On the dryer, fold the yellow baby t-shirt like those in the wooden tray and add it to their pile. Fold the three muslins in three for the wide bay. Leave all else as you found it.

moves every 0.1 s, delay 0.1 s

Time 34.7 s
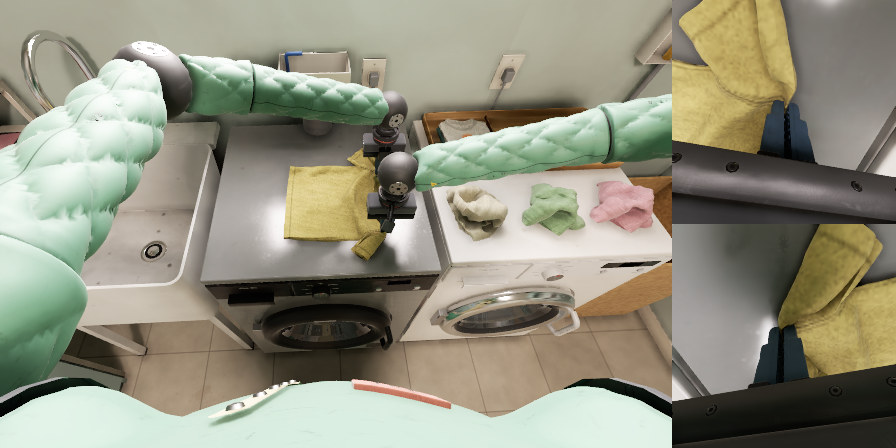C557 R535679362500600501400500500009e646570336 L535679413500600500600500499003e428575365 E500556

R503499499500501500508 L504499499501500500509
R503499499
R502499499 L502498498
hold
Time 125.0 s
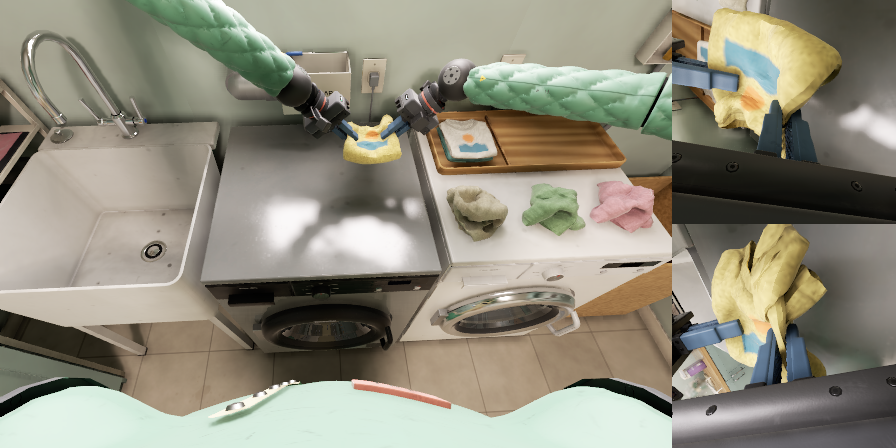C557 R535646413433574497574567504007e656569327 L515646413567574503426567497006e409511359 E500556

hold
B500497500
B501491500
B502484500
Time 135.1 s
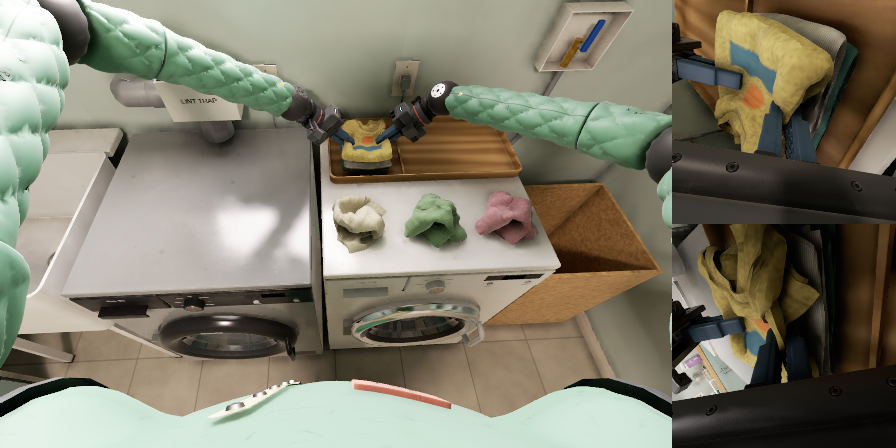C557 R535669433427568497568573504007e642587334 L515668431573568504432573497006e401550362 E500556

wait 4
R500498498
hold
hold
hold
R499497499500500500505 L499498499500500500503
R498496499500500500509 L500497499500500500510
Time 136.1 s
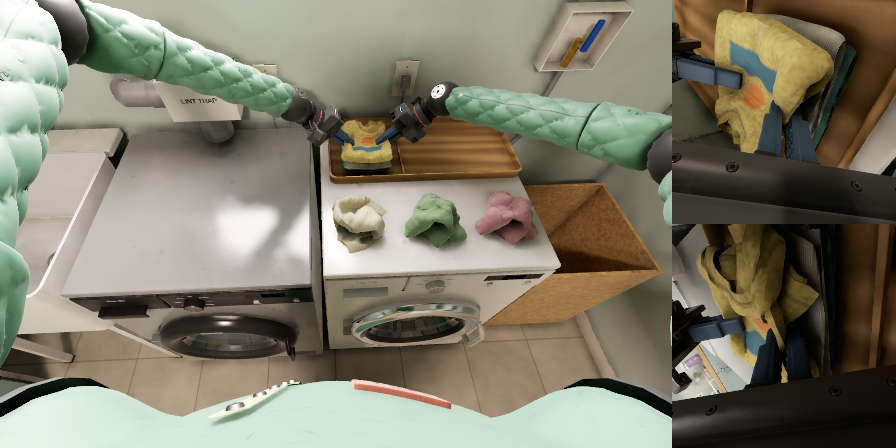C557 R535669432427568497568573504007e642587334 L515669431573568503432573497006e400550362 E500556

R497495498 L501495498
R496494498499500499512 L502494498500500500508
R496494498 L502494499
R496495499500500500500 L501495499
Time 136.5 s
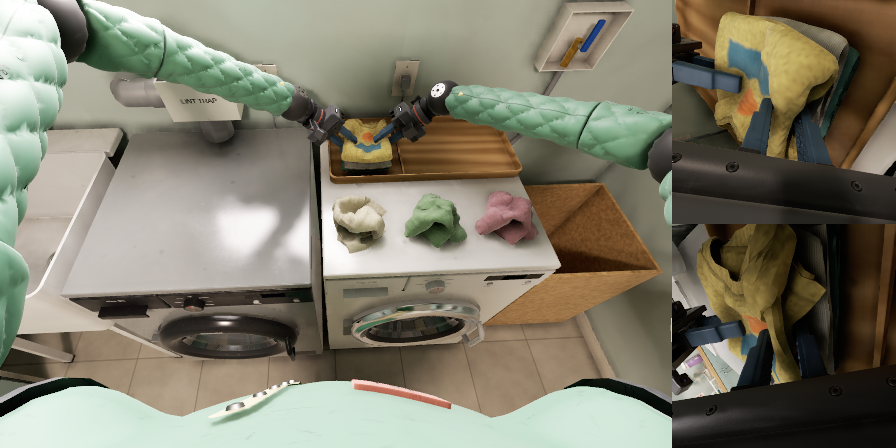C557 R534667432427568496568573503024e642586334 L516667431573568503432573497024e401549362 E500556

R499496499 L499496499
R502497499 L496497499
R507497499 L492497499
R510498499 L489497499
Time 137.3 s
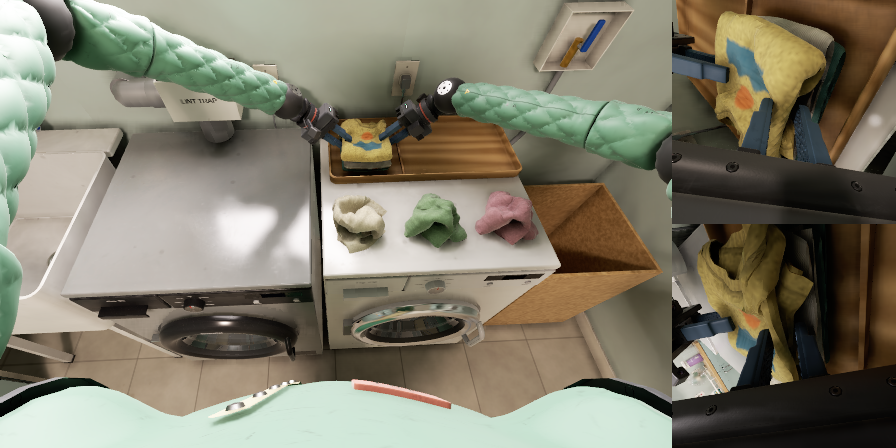C557 R539666432427568496568573503024e645586333 L510666431573568503432573497024e397548361 E500556

R511498499 L487497498e500506500
R510496499 L489497497e499509500
R508493499 L491493497
R506488498 L492490496
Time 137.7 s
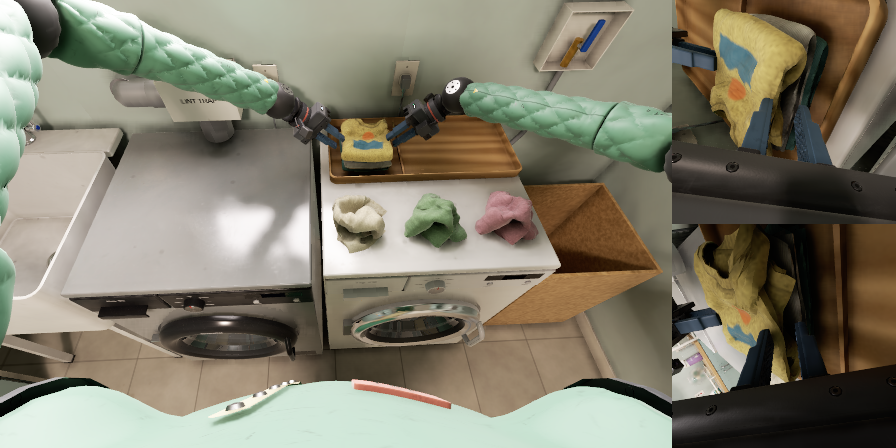C557 R545666432427568496568573503024e648585330 L505665431573568503432573497024e393546359 E500556

R505482496 L493482496
R505477495 L493477495
R504475495 L494475494
R503475495 L495476495
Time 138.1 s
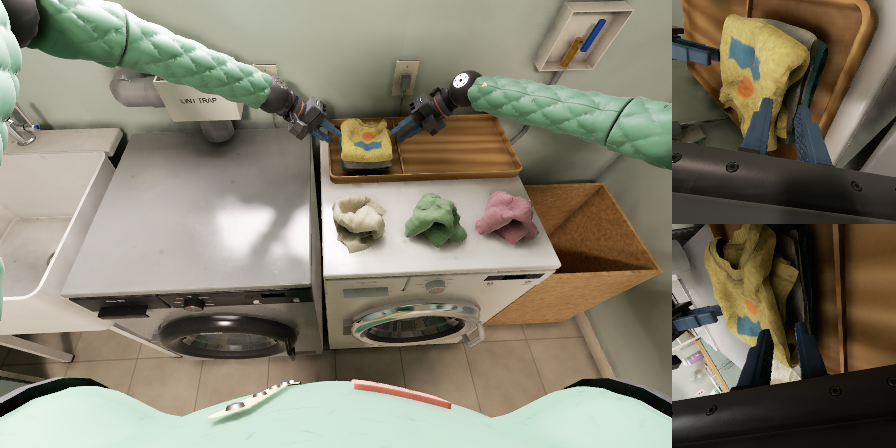C557 R547660431427568496568573503024e650582329 L503660429573568504432573497024e390542358 E500556

R502481496 L496481496
R501486498e494496507 L497486497
R500492499 L498493498
hold
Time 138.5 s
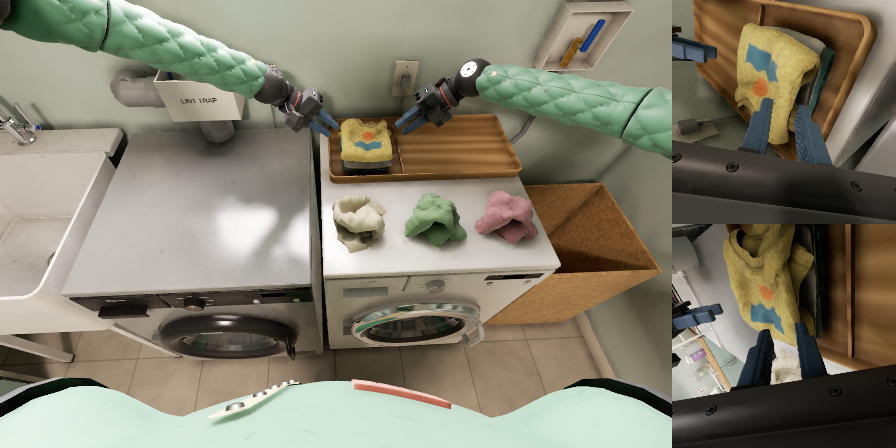C557 R548652431427568496568573503024e653577328 L501652428573568504432573497024e387535357 E500556

hold
hold
hold
hold
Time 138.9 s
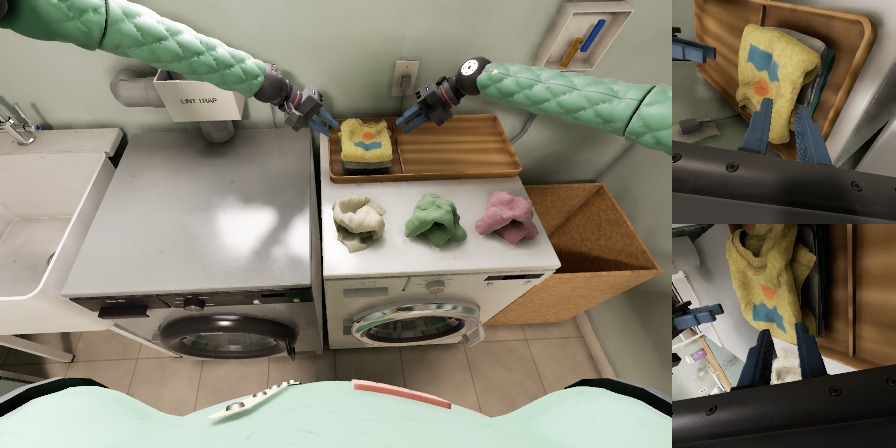C557 R548652430427568496568573503024e653578328 L501652428573568503432573497024e387535356 E500556

R499498498 L498497498
R498498498
L498497499
hold
hold
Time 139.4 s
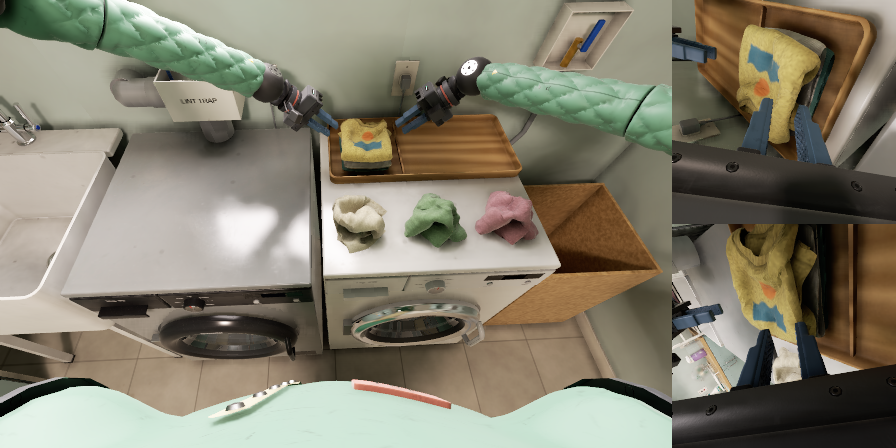C557 R548652430427568496568573503024e653578328 L501651428573568503432573497024e387535356 E500556

R499498499
R498498500500500500495 L500499500500500500495
R496498503 L503499503
R492499507500500500490 L507500508501500500490
R488500511 L511500512
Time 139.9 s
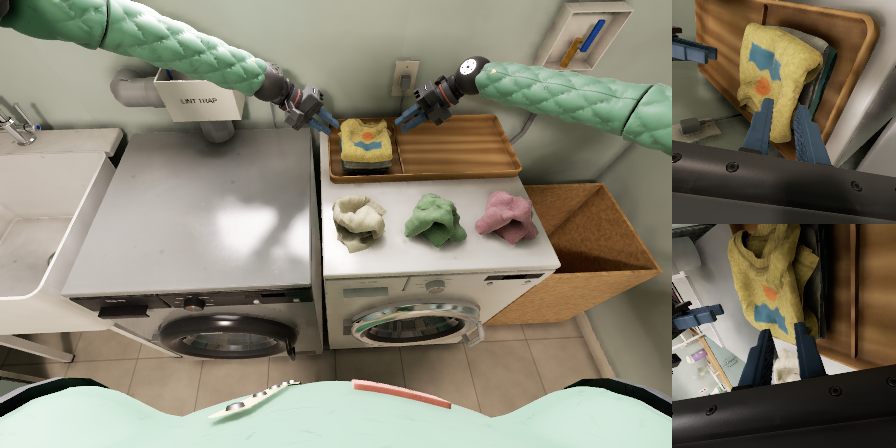C557 R547652432427568496568573503014e652578329 L502651430573568504432573497014e389536357 E500556

R484501514500500500496 L514501516500500500496
R483502516 L516501518
R483502516 L515502518500500500497
R484502516 L515502517
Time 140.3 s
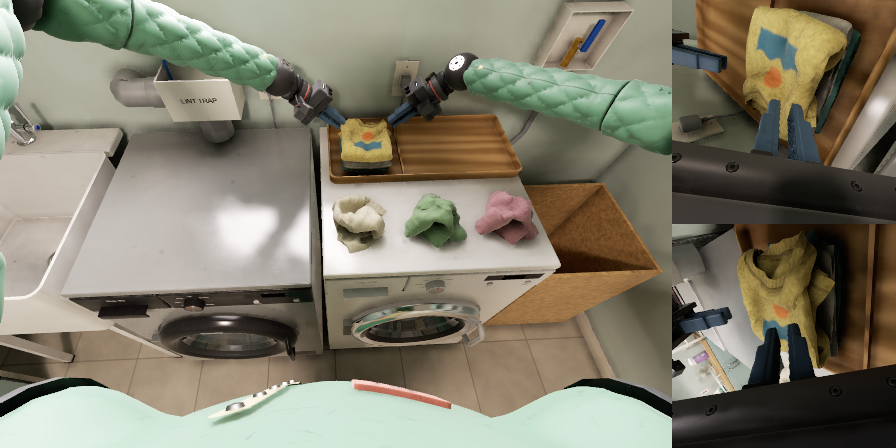C557 R541653438426568496568574503010e644580335 L509653437573568503432573497004e397539360 E500556

R487502513501500499490 L512503514500500500495
R490503509 L509503510
R494506505 L505506507
R497511502 L502511503e516521505
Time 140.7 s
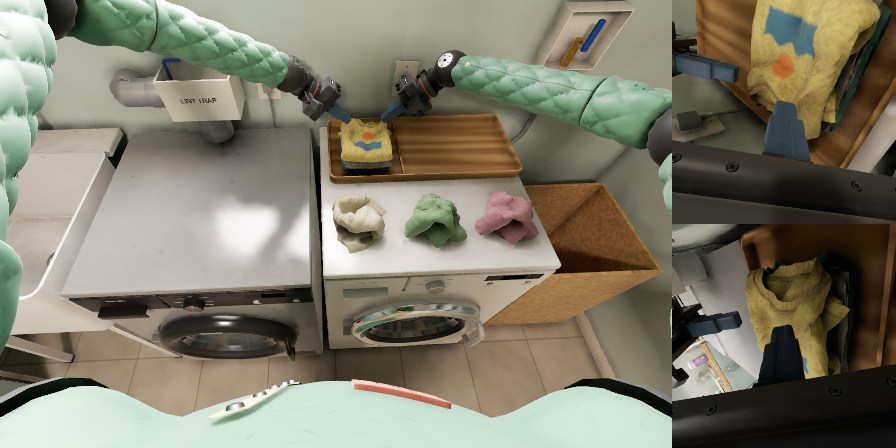C557 R537655443427568496568573503000e639581338 L513655442573568503432573497000e403543362 E500556

R499517501 L500518500e515525505
R499522500 L499523500
R499522500 L498522500
R499520499 L498520499
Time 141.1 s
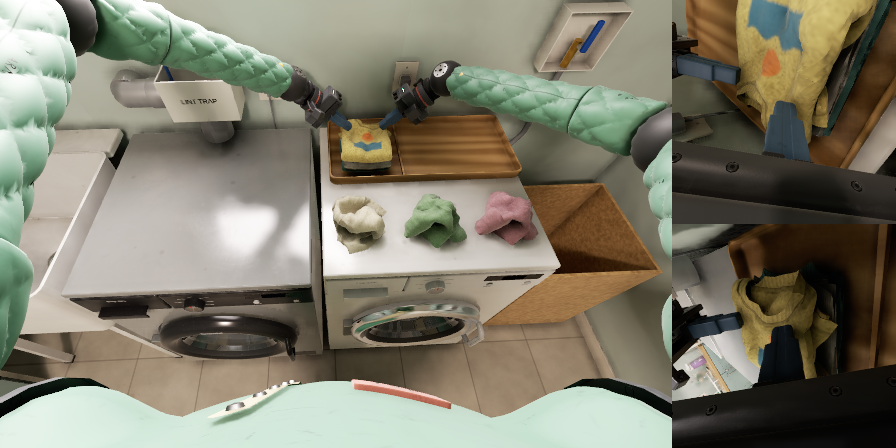C557 R537665444427568496568573504000e636587339 L513665443573568503432573497000e405550363 E500556

R499511500 L499511499
hold
R499493497 L499493498
R499481497 L499481498
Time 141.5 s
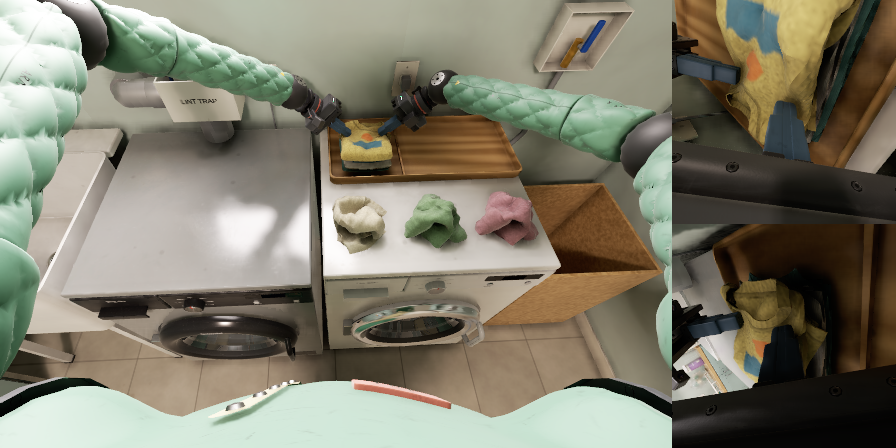C557 R537667443427568496568573503000e635588339 L513667442573568503432573497000e405552363 E500556

R499473497 L499473497
R499470496 L499470495
R500476492 L499477492
R500486486 L499486486
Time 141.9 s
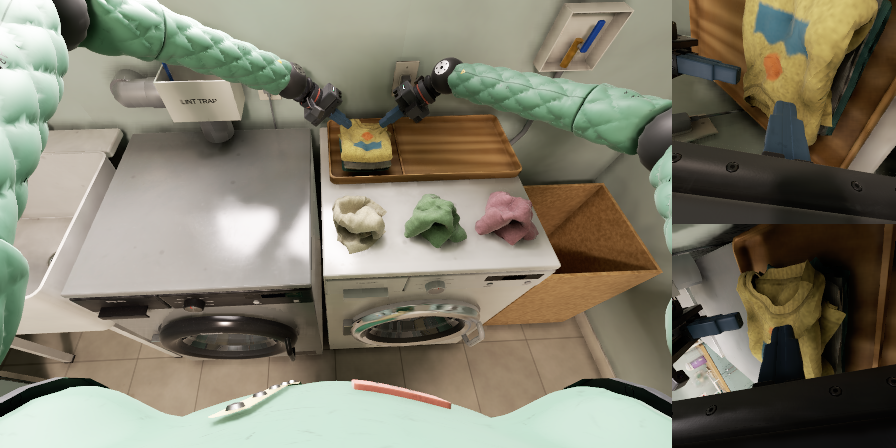C557 R537657442427568497568573504000e639583338 L513657441573568503432573497000e403544362 E500556

R500495478 L500495478
R500498470 L500498470e497499499
R500498465e513501490 L501498465
R501498463e514498489 L500497463
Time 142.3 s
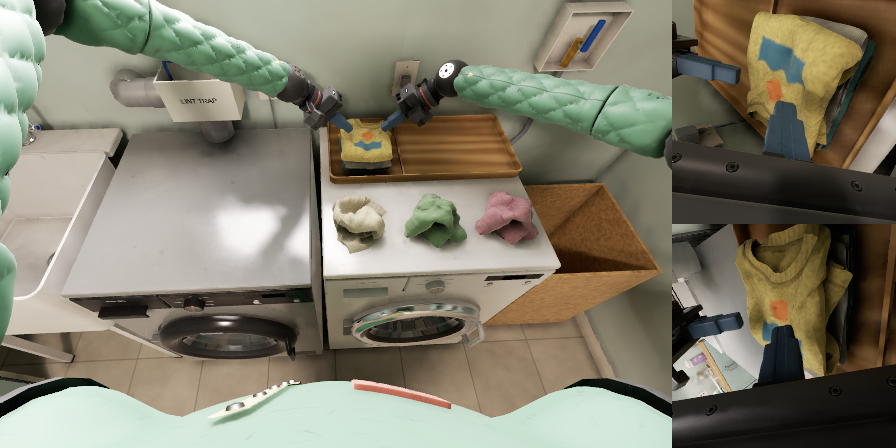C557 R537656433427568497568573503000e645581334 L514656432573568503432573497000e400540361 E500556

R500496468 L500498467
R499498474 L500499474
R499502483 L499502483500500500500
R499508490 L499507491
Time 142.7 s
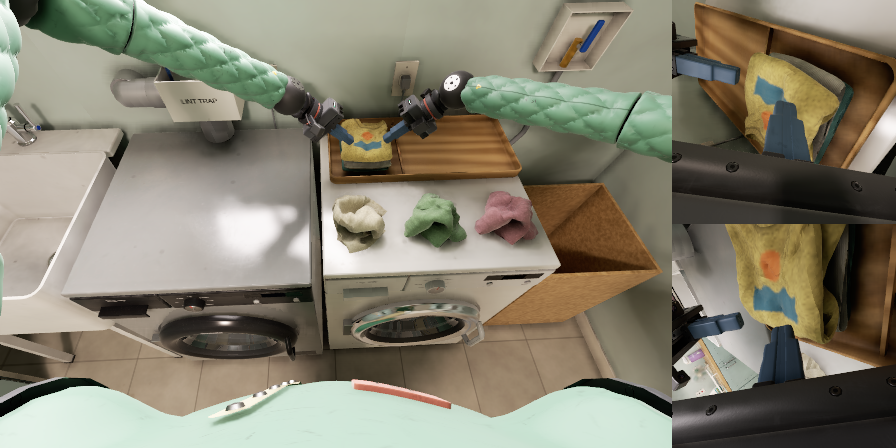C557 R537656421427568497568573504000e653579328 L514656420573568504432573497000e394536360 E500556

R500515495 L499514495
R500520497 L500520497
R499520497 L499521497
R499516497 L499517497
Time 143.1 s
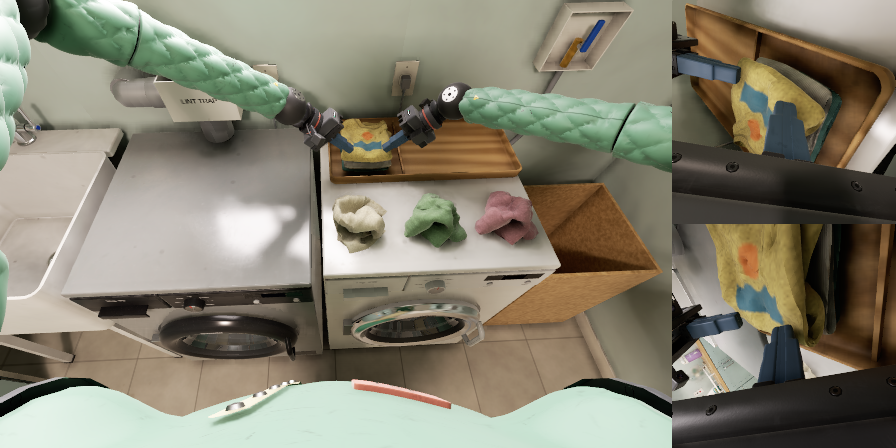C557 R537664419427568496568573503000e652583327 L514664418573568503432573497000e395542360 E500556

R499509498 L499509498
R499503498 L499504498
R500497498500500500510 L498497499500500500510
R502492498500500500507 L495492498500500500507
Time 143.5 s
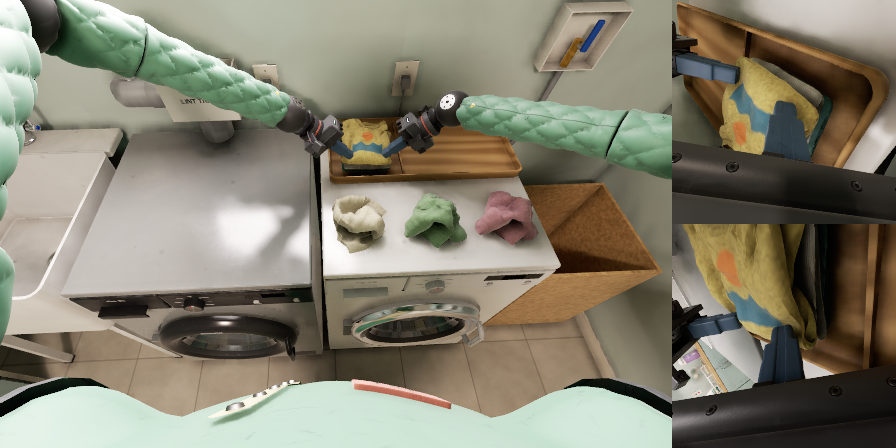C557 R537667419427568496568573504000e652585327 L514667418573568503432573497000e395545360 E500556

R505485499500500500510 L492485498501500500506
R509479498 L488478497
R512474498500500500511 L486473496500500500511
R512473497 L486473496
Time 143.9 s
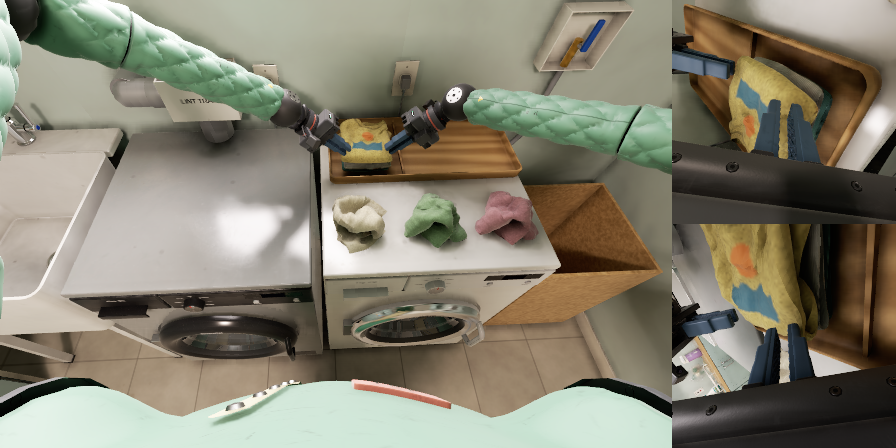C557 R541661419427568496568573503015e654582325 L510660417573568504432573497015e392541358 E500556

R509475497500500500505 L488477497500500500505
R507481498 L491482497
R504488499e497497504 L494489498
L496494499
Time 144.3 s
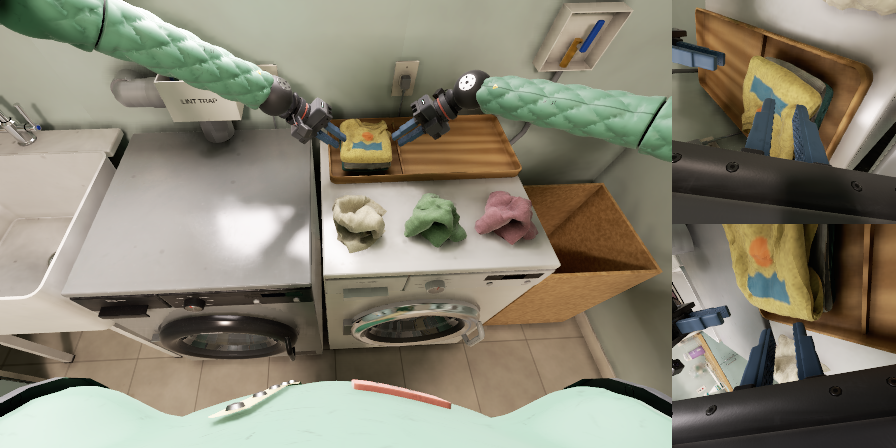C557 R545652418427568497568573503020e658578323 L506652417573568504432573497020e387533356 E500556

hold
hold
hold
hold
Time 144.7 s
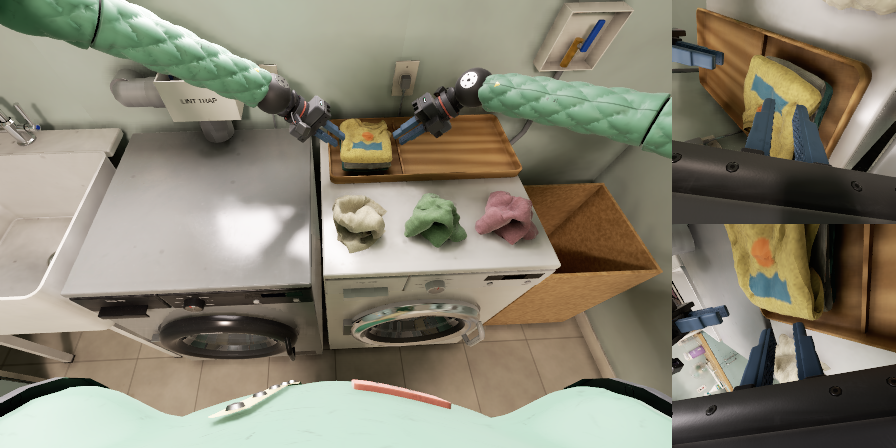C557 R545651418427568496568573503020e659576323 L506651417573568504432573497020e386532356 E500556

L499498498500499499500
L497497498499498499500
L494497497498497498500
L492496497497496497500e495510499
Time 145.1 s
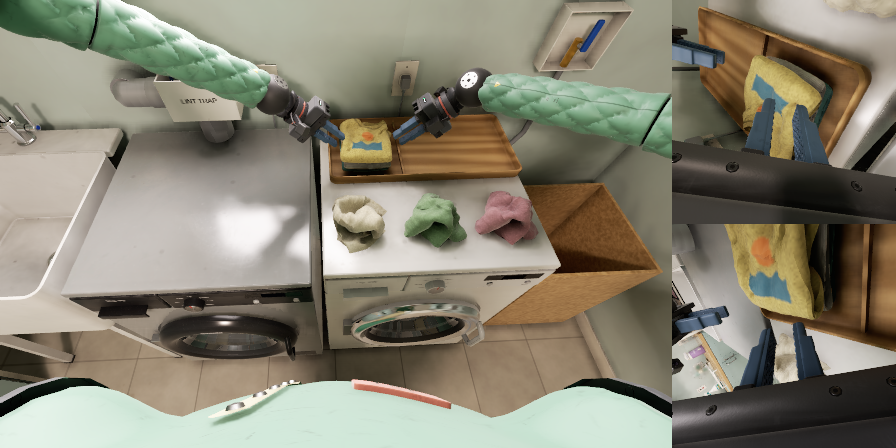C557 R545651418427568496568573503020e659576323 L505651416574567505433574494020e384532355 E500556

L491496496497494496500e493510498
L489495496497492496500
L487495495496491495500
L485493495495490494500
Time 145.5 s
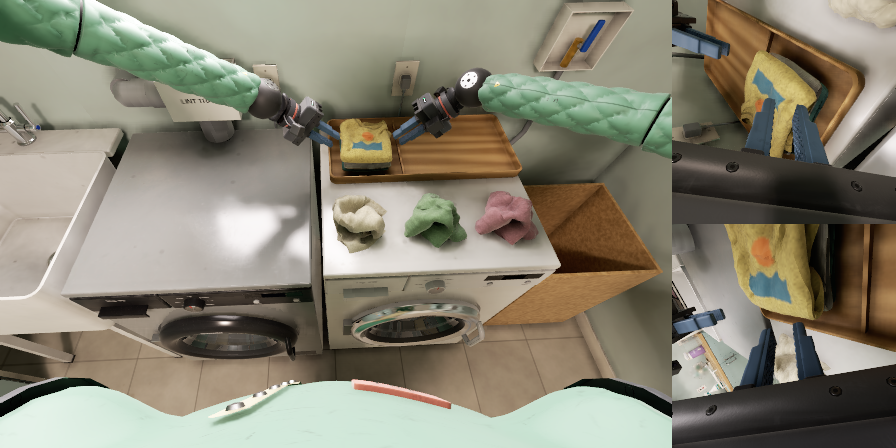C557 R545651418427568496568573503020e659576323 L501649415577563509439577483020e378534352 E500556

L483492495494489493500e481514491
L481492493493488493500
L478493493493487493500
L476493492492486493500
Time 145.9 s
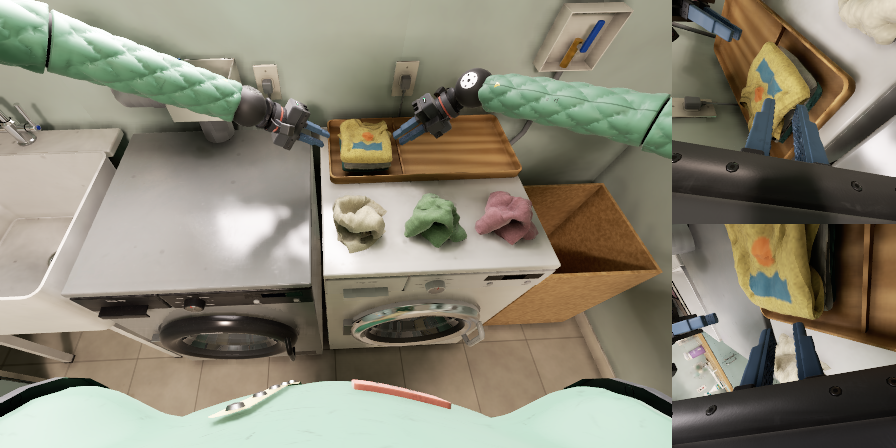C557 R545652418427568496568573503020e659576323 L493647413580557517450580466020e366538345 E500556

L474492491491485493500e475513483
L472491490491485493500e473511480
L471491489491484492500e471515477
L469492488490483492500
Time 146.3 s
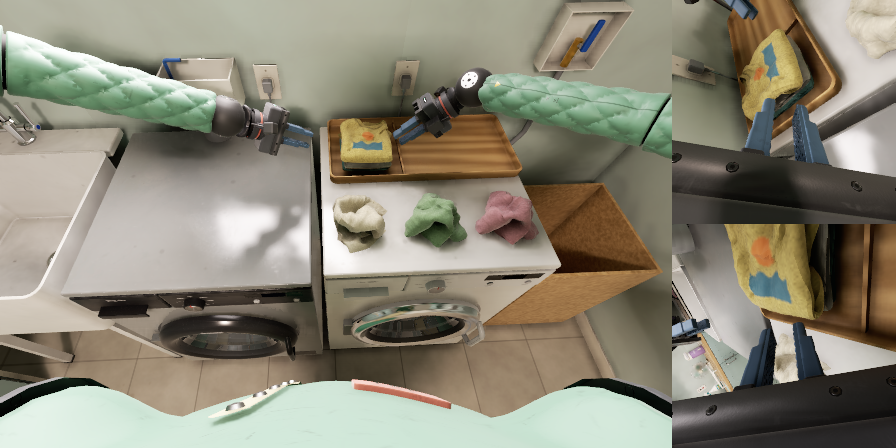C557 R545651418427568496568573503020e659576323 L483643410581552528469578447020e352542335 E500556

L467494486489483493500
L467493484488484493500
L466493482488484493500
L466494480487484493500
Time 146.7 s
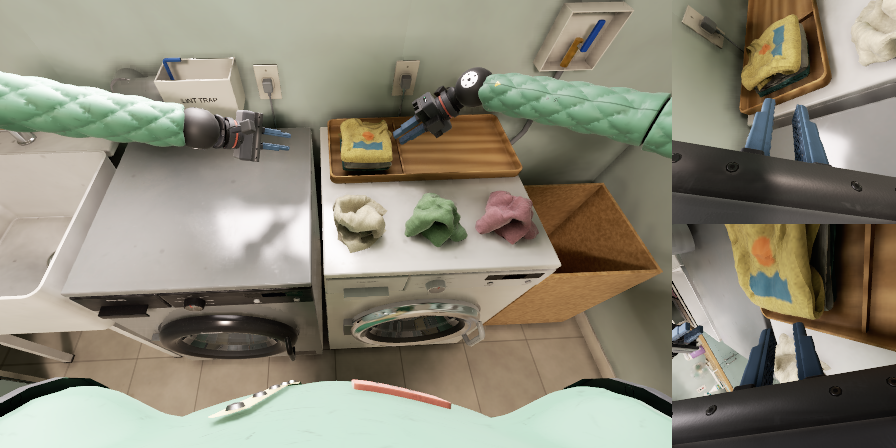C557 R545651419427568496568573503020e659576323 L469641404578549539491570429020e338547320 E500556

L467495478487484493500
L468494476487484494500
Re493504506 L469495475487485494500e478508466
L471495474487486494500e480508466
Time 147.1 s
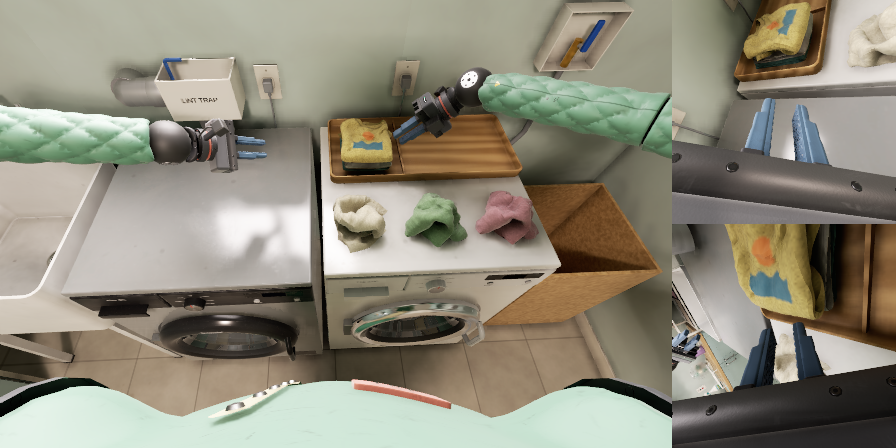C557 R545651419427568496568573503020e659576323 L455639395572551547514555418020e325550303 E500556

L472496471487487494500e481507465
L475495471488489495500e485502469
L478496470488489495500e486502469
L481494470488490495500e487499470
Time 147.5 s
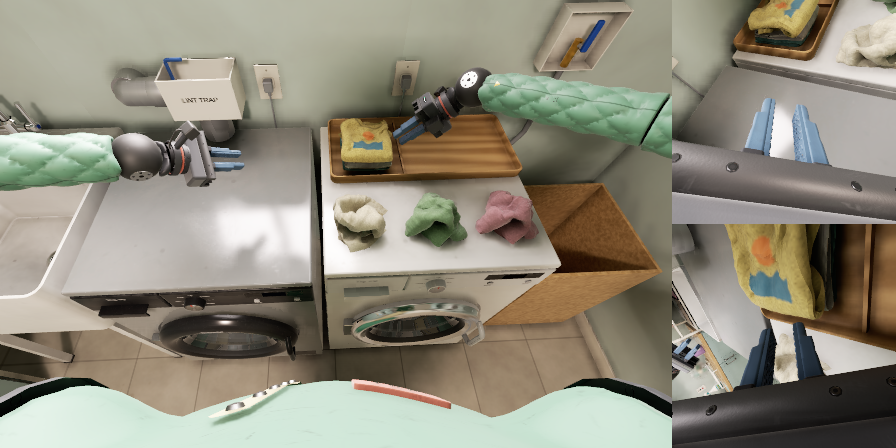C557 R545651419427568496568573503020e660577324 L444638383568554550534537413020e316554285 E500556

L483495470488491495500e490502472
L484495471489492495500
L486495470489492496500
L489494472490493496500
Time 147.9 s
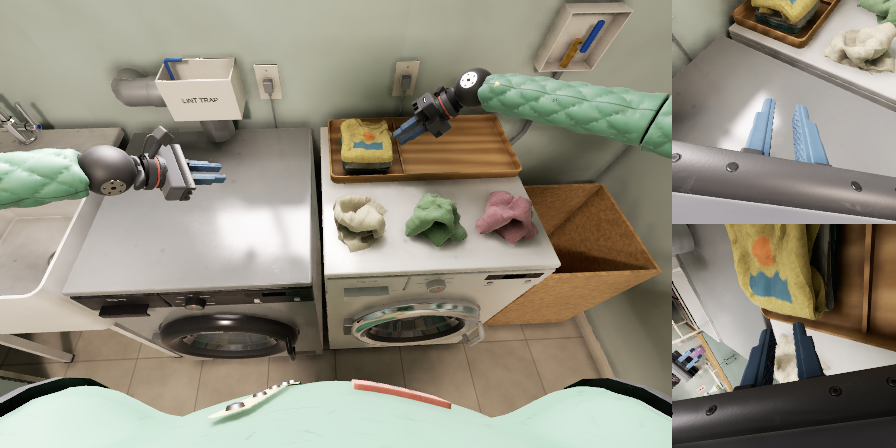C557 R545651419427568496568573503020e659577324 L437636373566557549545522414020e312554273 E500556

L491495475491495496500
L493495477493496497500
L494495478493496497500
L496495480494496498500
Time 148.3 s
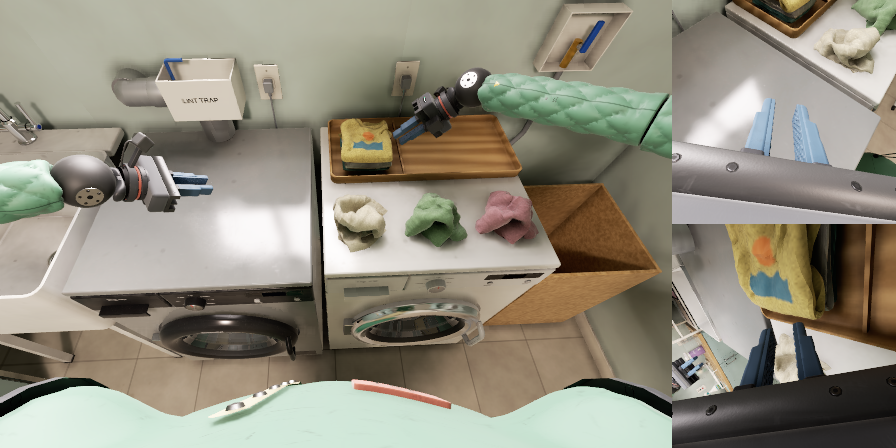C557 R545651419427568496568573503020e659577324 L432634362565560547554507416020e308553259 E500556

L497496484495497498500
L498496487496498498500
L499497490497499499500
L500498494498499500500
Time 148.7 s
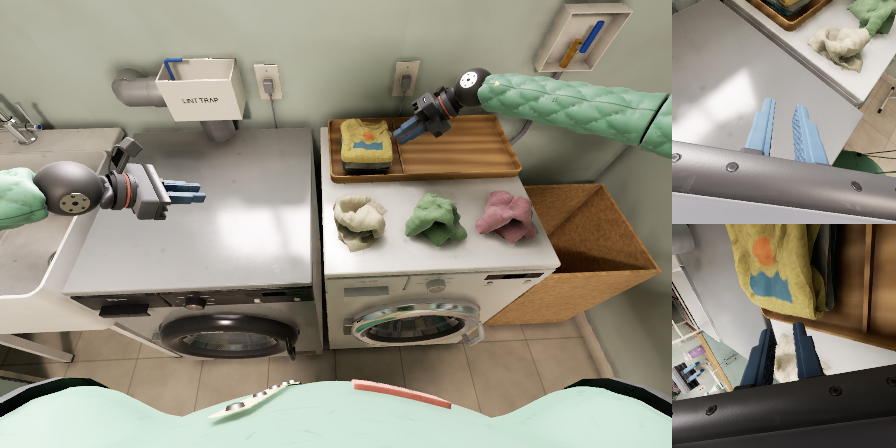C557 R545651420427568496568573503020e659577324 L431633357565561545556501417020e308554254 E500556

L501498497
hold
hold
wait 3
L503499499
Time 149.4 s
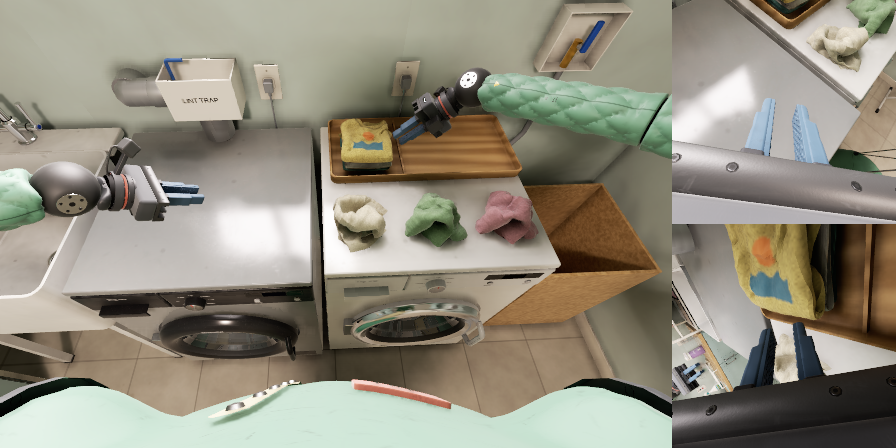C557 R545651419427568496568573503020e659577324 L430633356565562545557500418020e307554252 E500556

hold
hold
hold
R501500496500500495500
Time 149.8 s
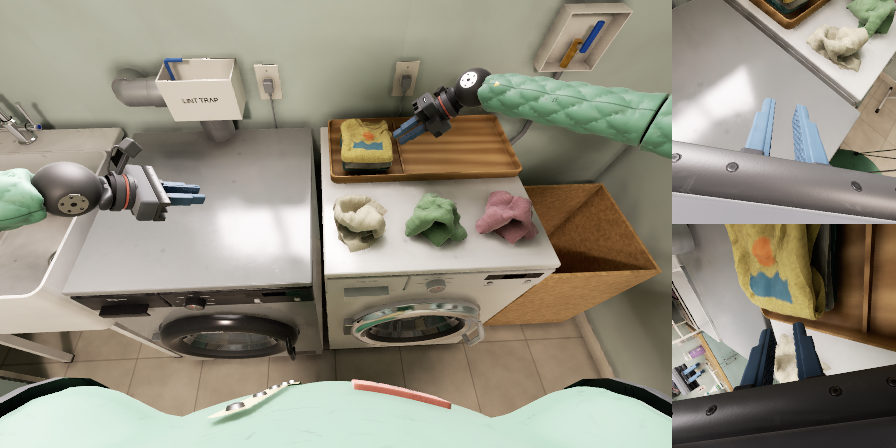C557 R545651419427568496568573503020e659577324 L431633357565562545557500418020e307554253 E500556

R501501493501501490503
R500501488501501487500
R499502482500501487505 L501499498
R498502478500501487500
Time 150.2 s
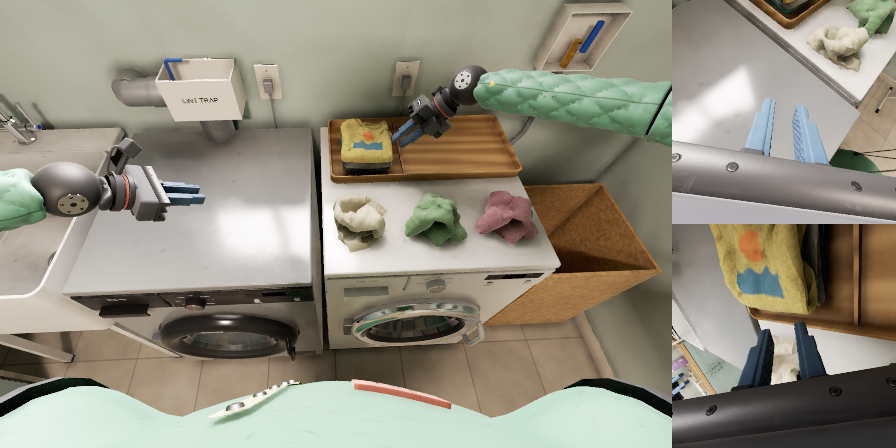C557 R545653415439579498579561503025e659569326 L431633356565562545557500418020e307554252 E500556

R497503474501501487500
R496504471501500487500
R496505469500500488503e493483509
R495504468500500488500e492483510 Le502501507
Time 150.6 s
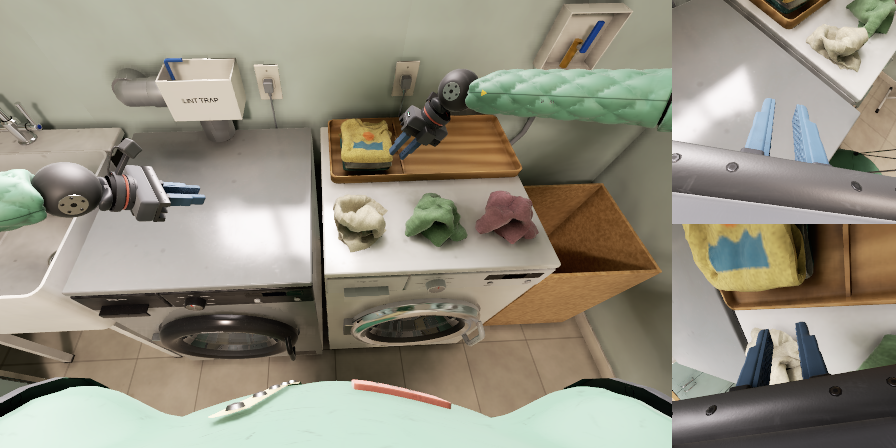C557 R543655404454589499589546502028e659561328 L431633356565562545557500418020e308554253 E500556

R495504466500501487500e490485511
R495504466500501487500e490486511
R496503467500501487504
R496503470500500487500
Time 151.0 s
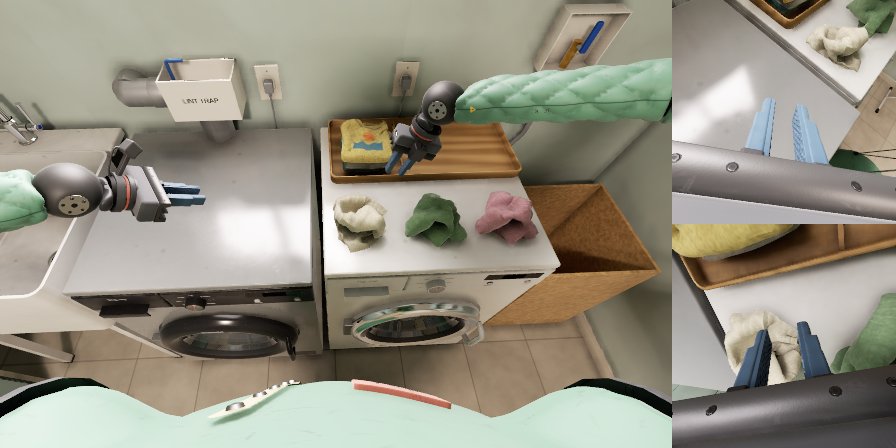C557 R541657391471596500596529501032e657554331 L431634356565562545557500418020e308554253 E500556

R497503472500500487500
R498502476500501488500
R500502481500501488503
R500501486500500487500
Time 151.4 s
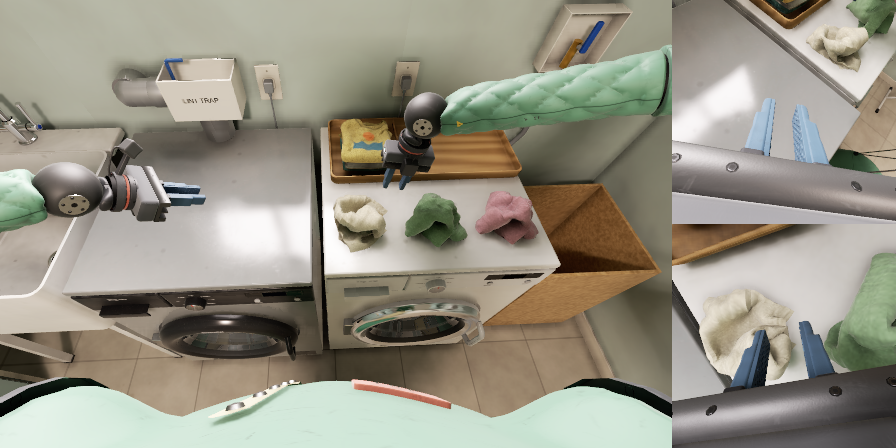C557 R539658381488599500599512500035e652550336 L431634357565562545557500418020e308554253 E500556

R502500490500500488500e477492518
R501499494500501492500e484493513
hold
hold
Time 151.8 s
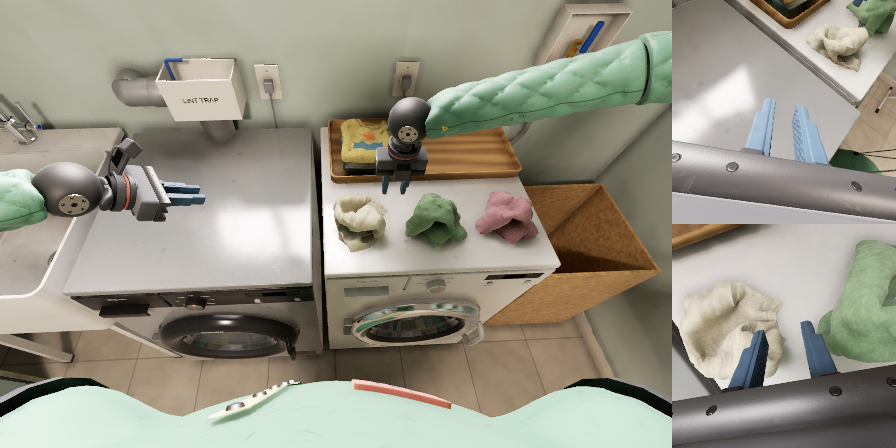C557 R540659379500600500600500499035e647547340 L431634356565562545557500418020e308554253 E500556

R502499499
hold
hold
R501499499
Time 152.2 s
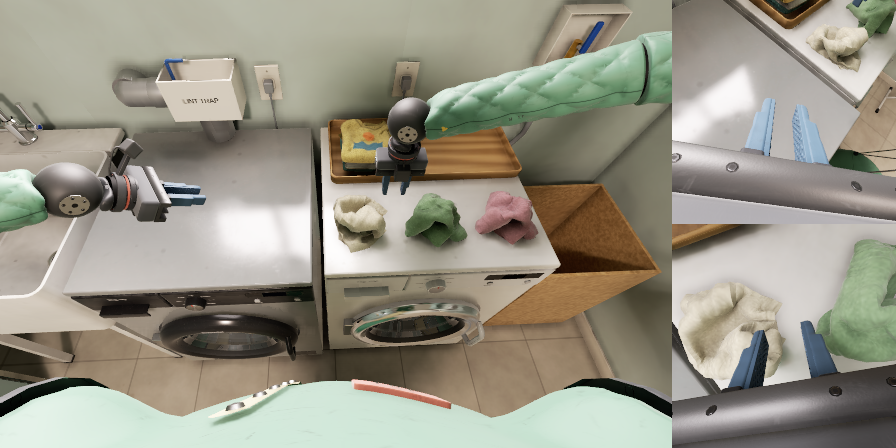C557 R540659379500600500600500499035e646547340 L431634356565562545557500418020e308554253 E500556

R502500499
hold
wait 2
R500501500500503500500
R498504501500507500497
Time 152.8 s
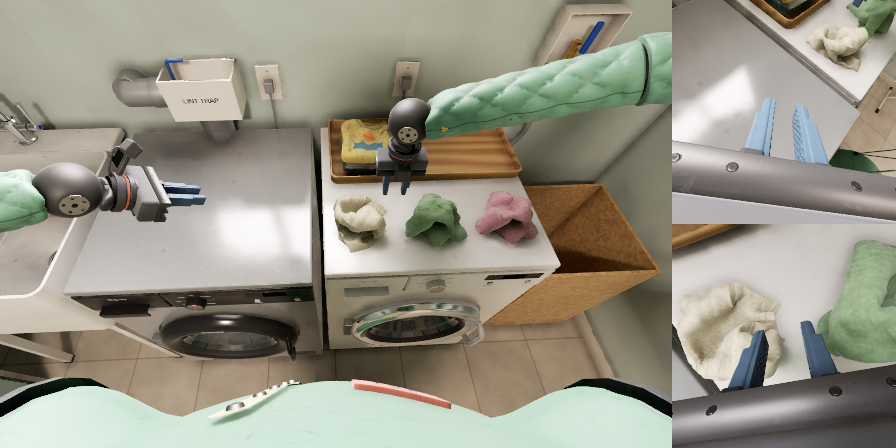C557 R540659379500600500600500499035e646548340 L431634356565562545557500418020e308554253 E500556

R496509501500510500500
R495513502501510500500
R495516503501510501500
R494519503500510501500
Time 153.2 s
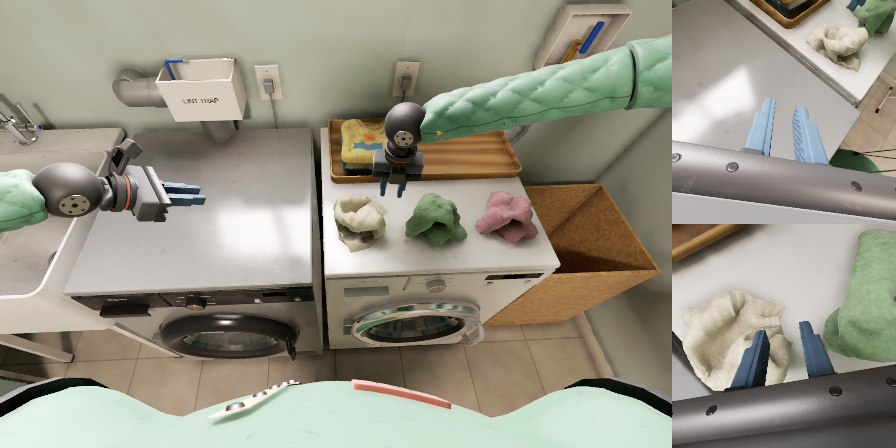C557 R538664380500600500599500486032e644552342 L431634356565562545557500418020e308554253 E500556

R494519503500509500500e485514510
R494519503500509500500e485512510
R496517502500510500497
R497516501500509500500
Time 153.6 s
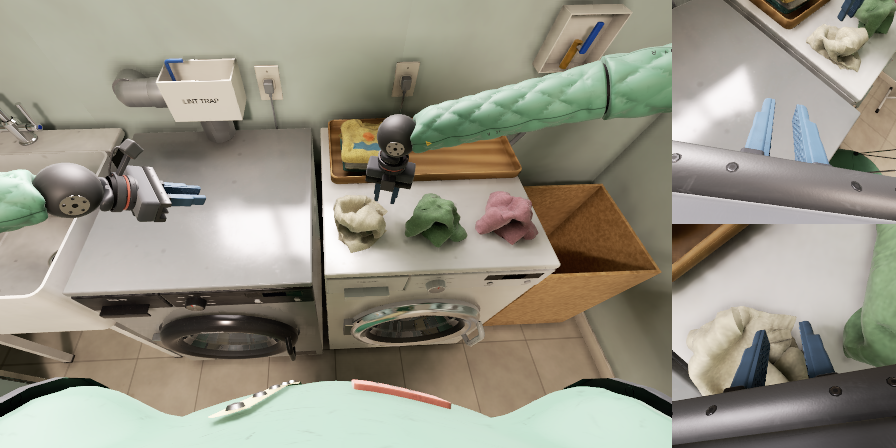C557 R535672382500600500596500472032e640557345 L431634356565562545557500418020e308554253 E500556

R499513500501505500500
R501512499
R501511499
R501510499
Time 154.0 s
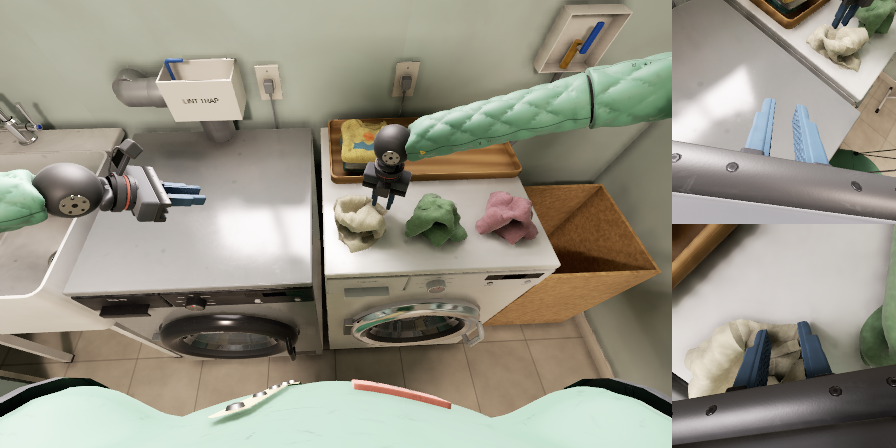C557 R535678382500600500594500466029e639560345 L431634356565562545557500418020e308554253 E500556

R501508499
R501505499
hold
R501501499
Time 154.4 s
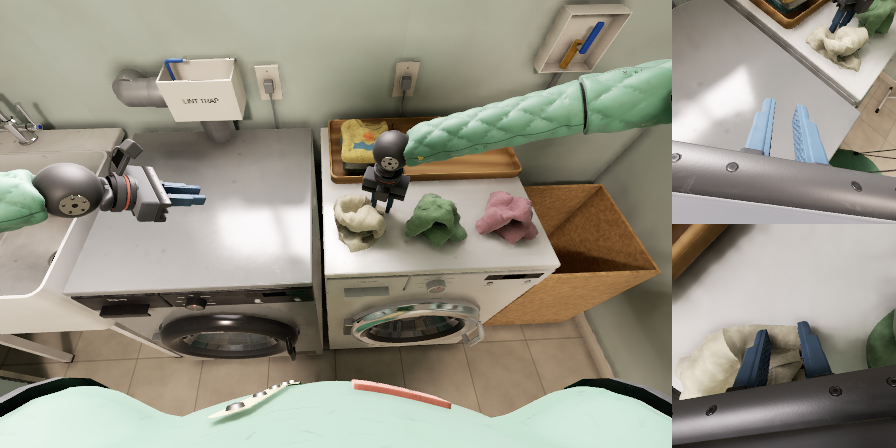C557 R535681382500600500594500466029e638563346 L431634356565562545557500418020e308554253 E500556

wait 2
R500501500500500500494
R498501500500500500490
R497501500
R497501500500500500492
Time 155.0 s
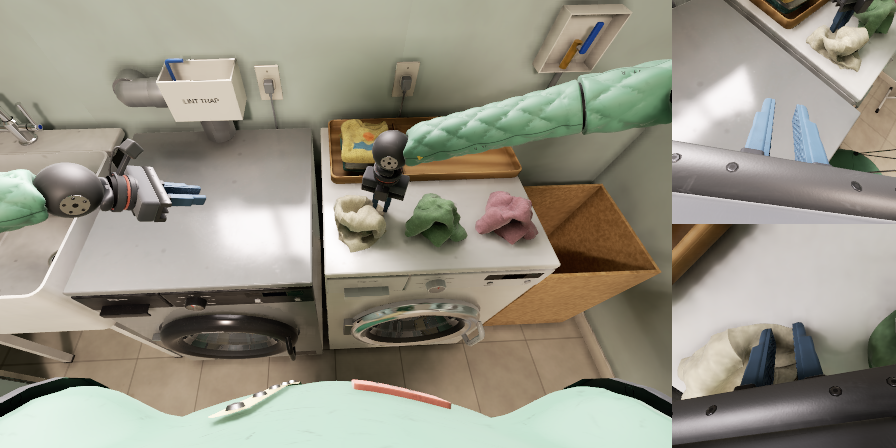C557 R534681383500600500594500466019e638563346 L431634357565562545557500418020e308554253 E500556

R497501500
R498501500500500500495
R497501500
R497501500500500500495
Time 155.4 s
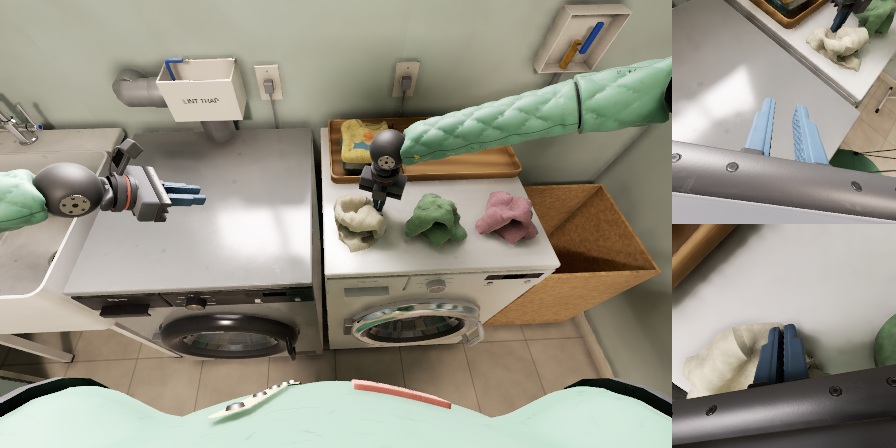C557 R533681383500600500594500466003e636563347 L431634357565562545557500418020e308554253 E500556

hold
R500501499
hold
hold
R500498499
